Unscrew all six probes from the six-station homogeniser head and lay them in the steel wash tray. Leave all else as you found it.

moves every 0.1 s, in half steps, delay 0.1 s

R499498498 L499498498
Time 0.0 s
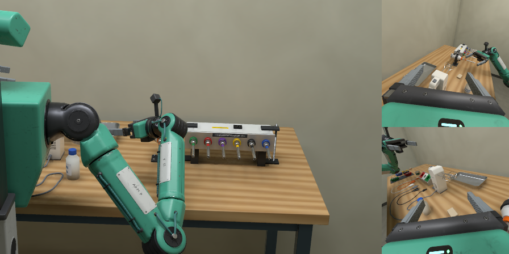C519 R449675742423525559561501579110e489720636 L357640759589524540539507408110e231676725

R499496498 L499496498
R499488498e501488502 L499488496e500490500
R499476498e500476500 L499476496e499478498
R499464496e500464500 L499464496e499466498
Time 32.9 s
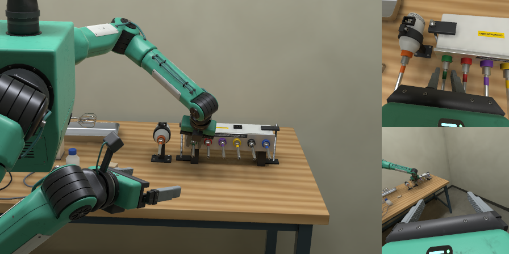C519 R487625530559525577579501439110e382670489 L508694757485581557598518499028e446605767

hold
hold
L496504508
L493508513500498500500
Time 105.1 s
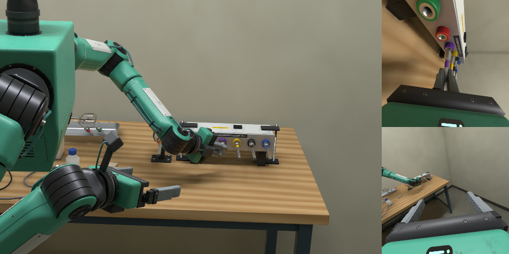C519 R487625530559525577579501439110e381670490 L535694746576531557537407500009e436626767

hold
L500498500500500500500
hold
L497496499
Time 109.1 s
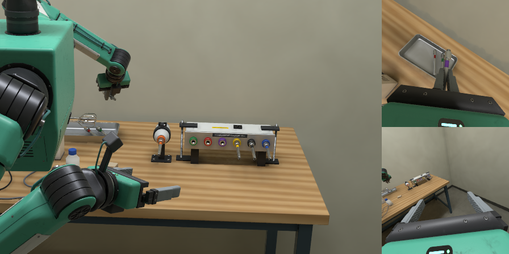C519 R487625530559525577579501439110e382670490 L424676820474578558590498543009e365580765

L429562548497490503500
L441572540496490501500e518516511
L458570528497492499500e523522514
L470562518497494499500e523524514
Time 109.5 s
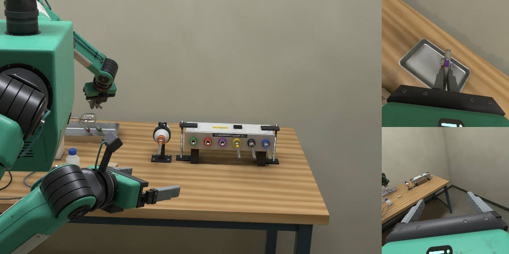C519 R487625530559525577579501439110e382670489 L411690829470579554587500549009e369582766

L478548509497494499500
L487534504
L492516502
L497502499
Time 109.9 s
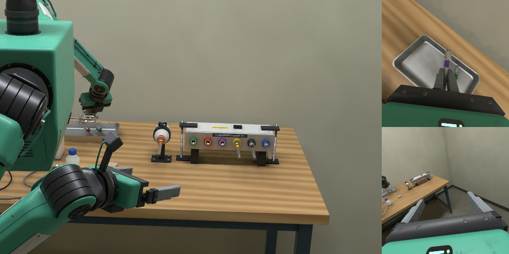C519 R487625530559525577579501439110e382670490 L408698831469579552586500552009e372585768

hold
hold
L487504500499498498500
L475514502
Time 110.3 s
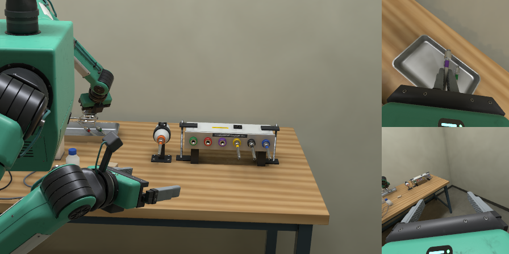C519 R487625530559525577579501439110e382670490 L407699831469580552585500552009e373585768

L471526503
L477536501
L487542500
L496542499
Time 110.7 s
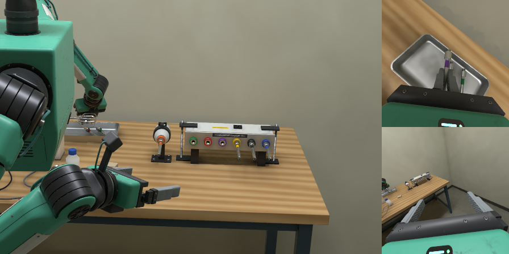C519 R487625530559525577579501439110e382670490 L402705831469580551585499552009e374586769

L501536496
L499528496
L499520496e512514505
L499512498500500500510
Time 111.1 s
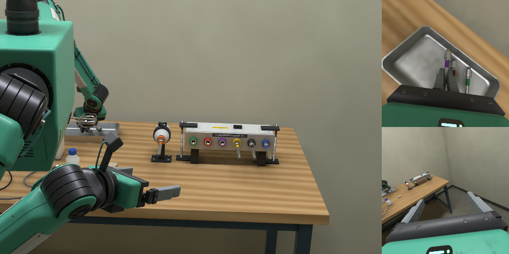C519 R487625530559525577579501439110e382670490 L402713831469580552585500552009e381590772

L499504498499500498506
hold
L499498498500500500500
hold
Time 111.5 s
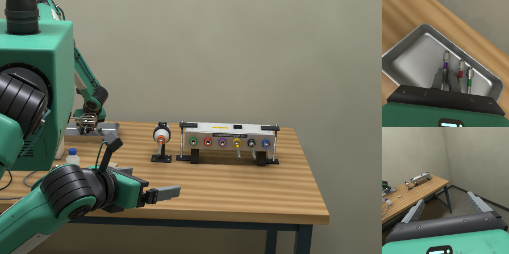C519 R487625530559525577579501439110e381670490 L402714831469580551585499552015e381591772

hold
hold
hold
hold
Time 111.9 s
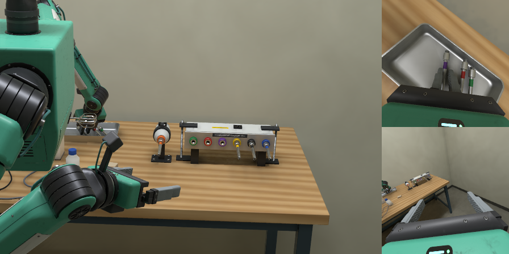C519 R487625530559525577579501439110e381670490 L402714831469580551585500552015e382591772

hold
hold
L499480498
L501460496
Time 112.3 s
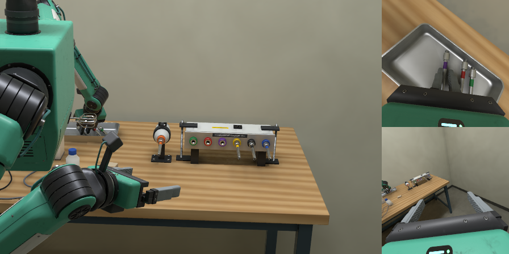C519 R487625530559525577579501439110e381670490 L402714831469580551585500552015e382591772

L502440493
L508424493500502500510
L520408490503506501500e446466475
L533398485505510503518e448470475
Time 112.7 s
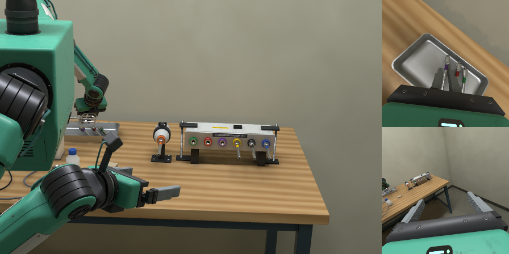C519 R487625530559525577579501439110e381670490 L404701830470580551586500551025e374585769

L546396479505512503500e457470476
L555400474504512501509e469472481
L569416466506512498500e484484488
L581434458505512496506e499494498
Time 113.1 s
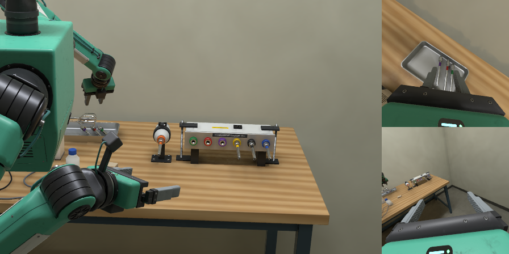C519 R487625530559525577579501439110e382670489 L416678825474578557590498543043e363578763

L591454450503510495500e511508507
L598468444502510493506e526518515
L601482441502510493500e536522520
L603488440501510491506e541524523
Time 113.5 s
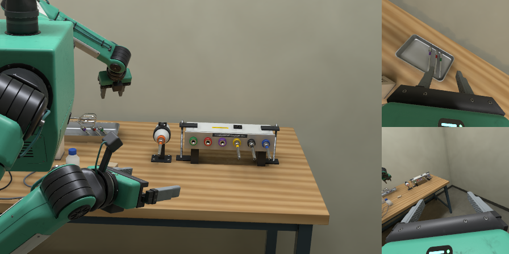C519 R487625530559525577579501439110e382670490 L433671815481578560593494537055e366580765

L603490440501510491500e545526523
L601490441501510491506e552528524
L598492439501510491500
L600490439501510491505
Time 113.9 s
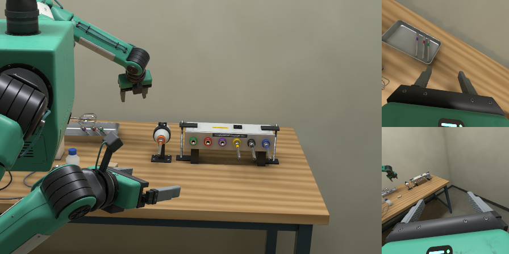C519 R487625530559525577579501439110e382670490 L455670803490578562595488530067e375585769

L600490439501510491500
L600490439501510491506
L599490441501510491500
L598490439501510491506
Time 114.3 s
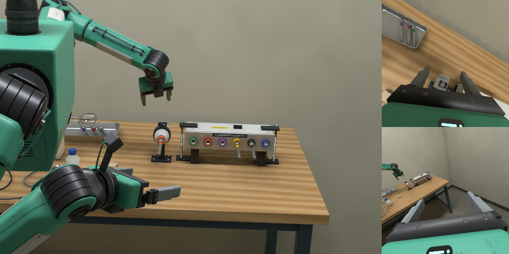C519 R487625530559525577579501439110e381670490 L479668789501578563596481522078e394593774

L598488439501510491500
L600488439501510489506
L600490439501510489500
L598490439501510491505
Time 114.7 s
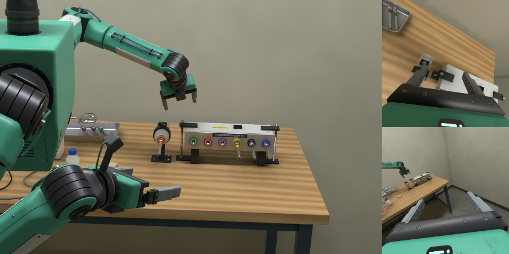C519 R487625530559525577579501439110e381670490 L498666778509577563596475516090e407598775

L599490441501510491500
L598488439501510491506e588522487
L598488439501510491500
L600488439501510491506
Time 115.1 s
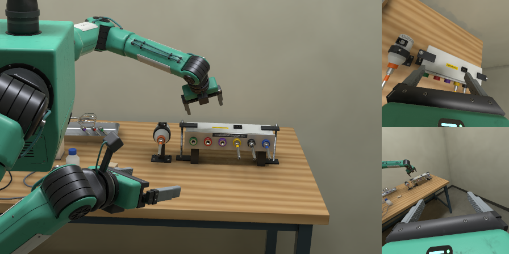C519 R487625530559525577579501439110e381670490 L522664765519575563595469508101e431606772

L599500441501510489500
L598512446500510487500
L588538461498510486500
L574560476495508485500
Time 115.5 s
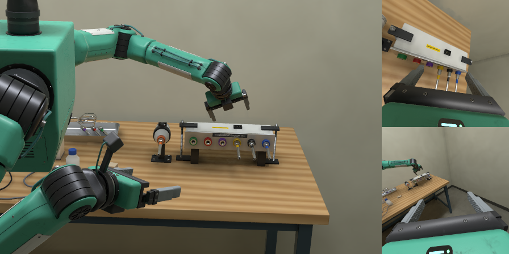C519 R487625530559525577579501439110e381670490 L541665754528574562593463503107e444610768

L548570493495506485500
L528568502496504489500
L514554506497502490500
L508538506498502492500
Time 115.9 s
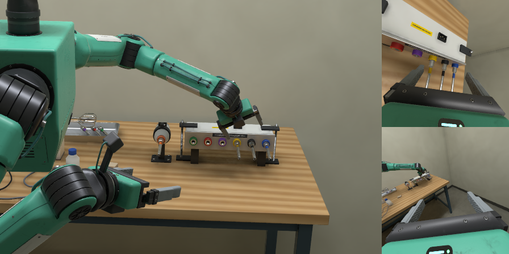C519 R487625530559525577579501439110e381670490 L551680753536573558589455501107e451616763

L503520503
hold
hold
hold
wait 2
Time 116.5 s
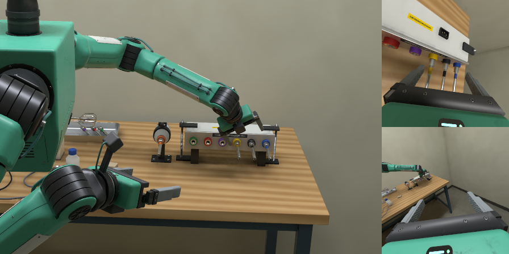C519 R487625530559525577579501439110e381670490 L552684754539572558588453500107e451619763

L496498501
hold
L496498501
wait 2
L506516513500502494500e502500499
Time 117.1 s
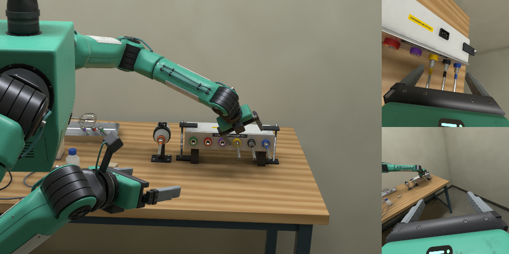C519 R487625530559525577579501439110e381670490 L552684754539572558588453500107e450618763

L515532522499502490500
L521530525499502490500
L523518518499500490500
L525504511501500489500
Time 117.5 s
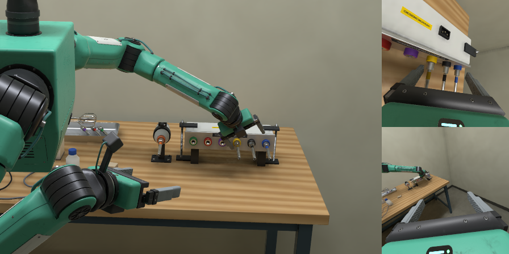C519 R487625530559525577579501439110e381670490 L555689758544570557585447499107e451620762

L526492502501500489500
L530484497500500487500
L539478496500502485500
L544476494501502483500
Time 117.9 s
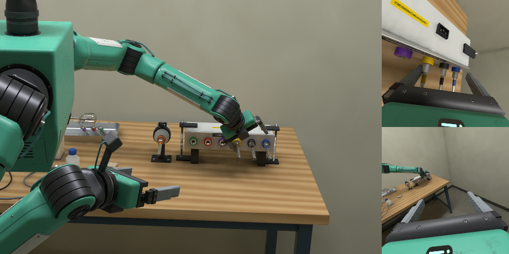C519 R486624530559525577579501439110e382670489 L557690759546568557582443501110e452621762

L549472495502504479500
L549466495501504468500
L549460495500506460500
L546456494503506455500
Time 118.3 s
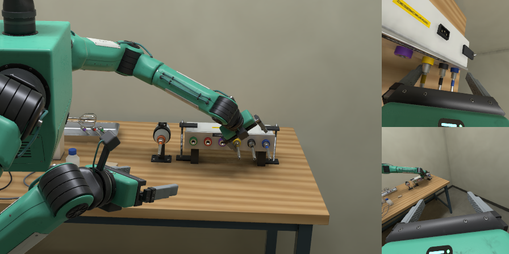C519 R486624530559525577580500439110e382670489 L557689760549565558579438502110e451622762

L544452494502506453500
L542448493501506451500
L542446493501504449500
L540442494503504449500
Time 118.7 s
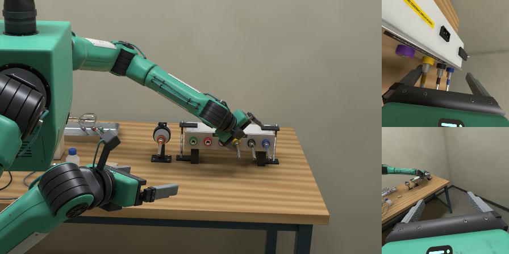C519 R486624531559525577579501439110e382670489 L556687760561554558565424502110e445623764

L537440492501504451500
L537442492503504463500
hold
hold
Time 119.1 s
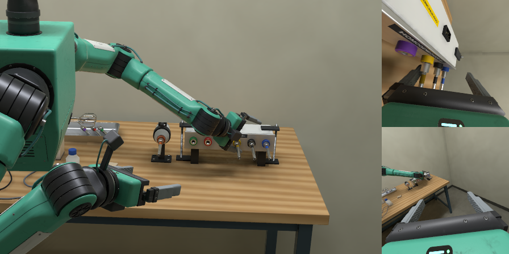C519 R487624531559525577579501439110e382670489 L557687759571541557549413502110e442625765

hold
hold
hold
L522460495504502505500e516486497
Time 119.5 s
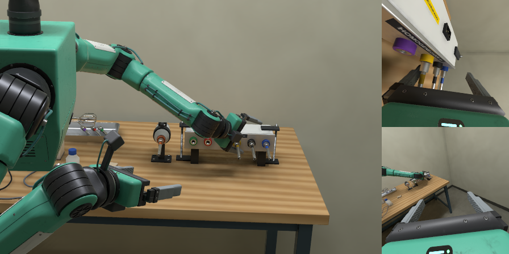C519 R487624531559525577579501439110e382670490 L557687759573539557546411502110e442626765

L517482495503502522500e523484495
L509498495504502532500e525486494
L496512493503502535500e520488496
L482518489501502537500
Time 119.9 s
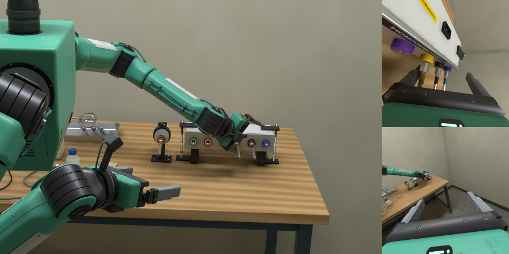C519 R487625530559525577579501439110e381670490 L558689759565550557561420500109e446623764

L470520486500502540480
L466520486500502540500
L465516484500500540460
L467510481502500539500
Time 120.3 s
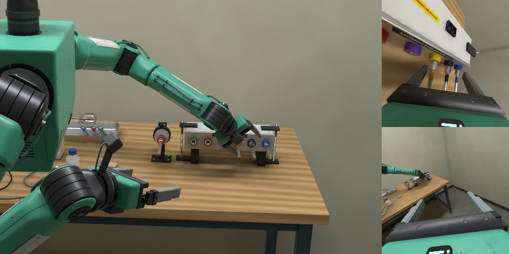C519 R487625530559525577579501439110e381670490 L554693757552564556578437499088e448622764

L469506481502500539469
L474502479500500540500
L481498479500500540472
L488498481500500540500
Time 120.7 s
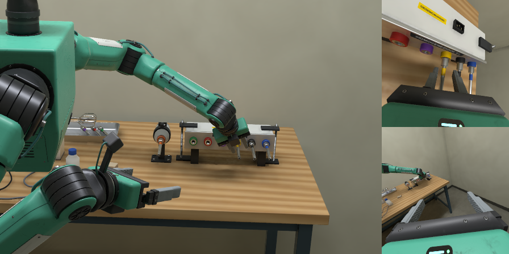C519 R487625530559525577579501439110e381670490 L547695753532576557593462499036e452621762

L495496483499500538500
L502496487499500538500
L508500493501500535500
L507520496501500523500
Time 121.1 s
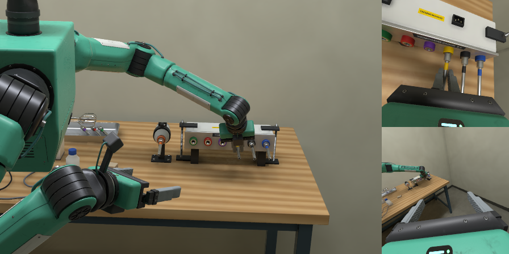C519 R487625530559525577579501439110e381670490 L546695750506582557600493499014e463622755

L505538496501500508500
L506550498
L504552499e510516486
L494536500
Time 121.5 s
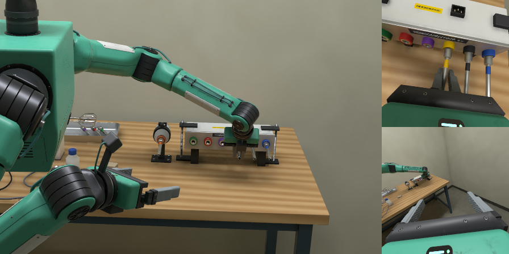C519 R487625530559525577579501439110e381670490 L546702749499582557600501500015e467625751

L482510502
L482480502
L487456500
L491444499
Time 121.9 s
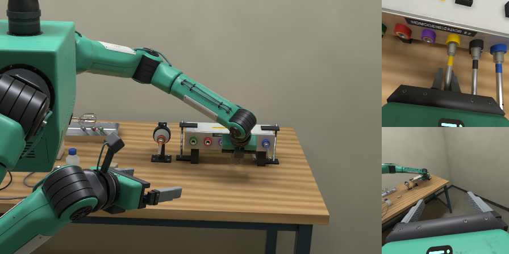C519 R487625530559525577579501439110e381670490 L545704749500582557600500499015e465625752

L491444499
L492462501
hold
hold
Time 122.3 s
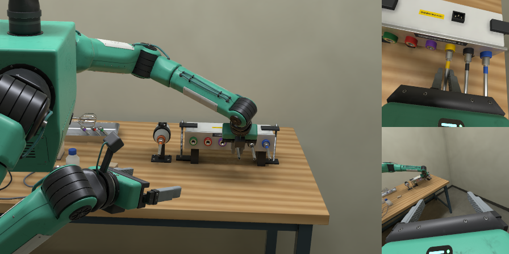C519 R487625530559525577579501439110e381670490 L545695748501582557600500499015e464621755

hold
L504494501
L515496500
L514512498
